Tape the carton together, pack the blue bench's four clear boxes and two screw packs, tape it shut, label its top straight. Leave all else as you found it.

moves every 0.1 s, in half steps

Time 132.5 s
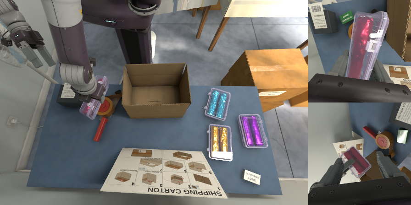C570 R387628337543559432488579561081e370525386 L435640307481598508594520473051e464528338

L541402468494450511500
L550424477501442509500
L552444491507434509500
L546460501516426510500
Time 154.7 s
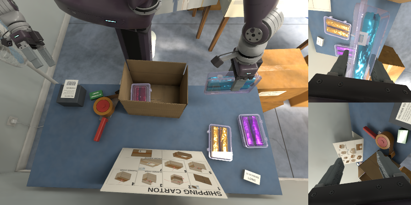C570 R387628337543559432488579561081e370525386 L569624314515598489513509599051e527519355

L451474500524586487500
L451478502525586488500
L447484505525586488500
L444490508527586490500
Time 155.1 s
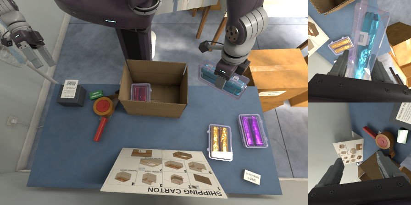C570 R388628337543559432488579561081e370525386 L558621315520598495570489570051e519514355

L444492510529588491500
L445492511530588492500
L447494511530588493500
L451492513530588493500
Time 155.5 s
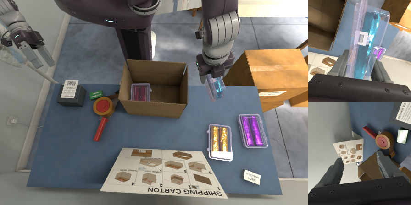C570 R388628337543559432488579561081e370525386 L549620316525597501595475517051e511511354

L452492515530588492500
L455492514530588492500
L457490513530588492500
L462490512530588492500
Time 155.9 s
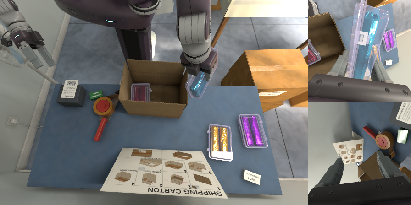C570 R387628337543559432488579561081e370525386 L539618319533594504582473449051e504509355

L464490511532586492500
L467490510532586492500
L469490510533586490500
L471490509533584490500
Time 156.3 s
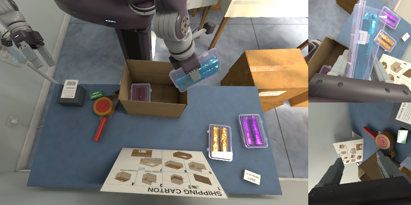C570 R387628337543559432488579561081e370525386 L532616321542591502530488406051e498507357

L474490508534582488500
L477492507534582488500
L479494505536582489500
L479498505536580487500
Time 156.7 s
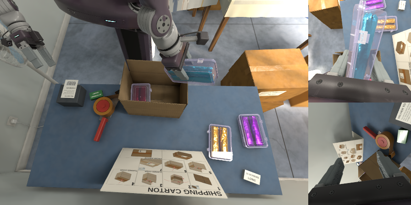C570 R387628337543559432488579561081e370525386 L527615322551586496463518409050e493505358

L469506517540580489500
L460516529544580490500
L462528537548580489500
L468536542552578491500
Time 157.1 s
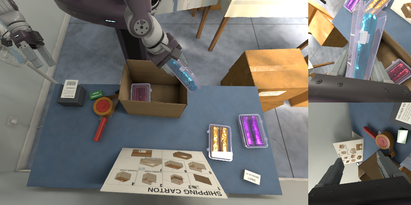C570 R387628337543559432488579561081e370525386 L519619327555583493423547457050e488506356

L475540542556576492500
L482538540551570492500
L491522526532542494500
L496506511511514498500
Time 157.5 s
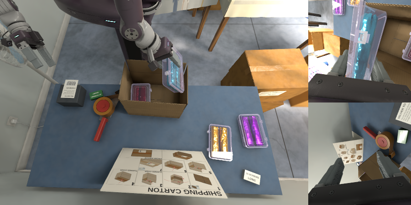C570 R387628337543559432488579561081e370525386 L516626333558582495419558505050e484511349

hold
hold
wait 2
L501498503
L503496503
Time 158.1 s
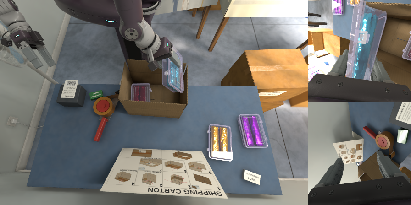C570 R387628337543559432488579561081e370525386 L516626333558582496419558506050e484511349

hold
hold
hold
L501524492
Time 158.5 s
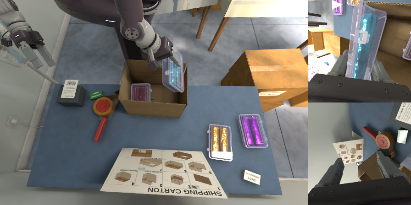C570 R387628337543559432488579561081e370525386 L516626333558582496419558506050e484511349

L501554484
L502576488500500500504
L502590494499500502500
L502600501499500502500
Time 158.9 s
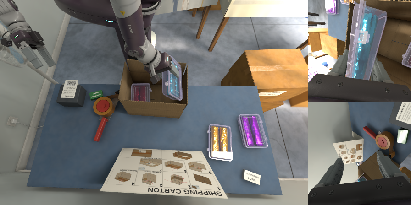C570 R387628337543559432488579561081e370525386 L517644330558582496419558506050e484525337

L501604504
L501604504
L501604504499500502500
L501606504
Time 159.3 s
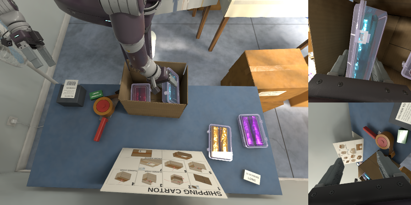C570 R387628337543559432488579561081e370525386 L517667330558582497418558506050e483548327

L501604503
L503594503
L503582503
L503560503
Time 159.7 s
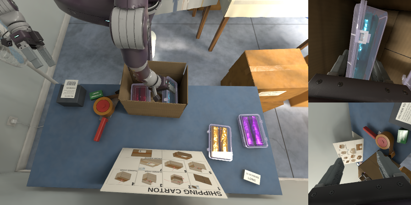C570 R387628337543559432488579561081e370525386 L518687330557582496418557506050e484569324

L505538504500500500510
L501510503500500500504
L497492501499500502513
L493480502
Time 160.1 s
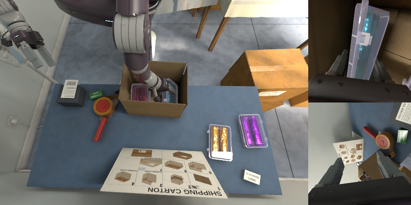C570 R387628337543559432488579561081e370525386 L518688330557582496418557505066e484573324

L493476502500500500537
L492480504
L491490501
L491510501500500500503
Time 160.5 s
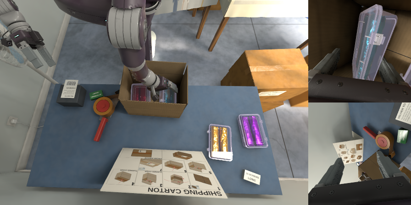C570 R387628337543559432488579561081e370525386 L516685331557582496418557505094e482570324

L493528502
L495538502
L499538502
L499532502
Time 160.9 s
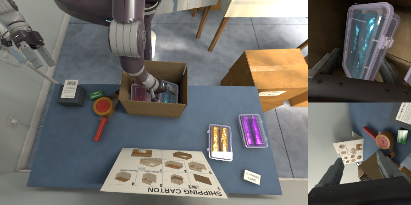C570 R387628337543559432488579561081e370525386 L515693331557582496418558506094e481577324

L497524503
L488500504
L482474502
L484452503
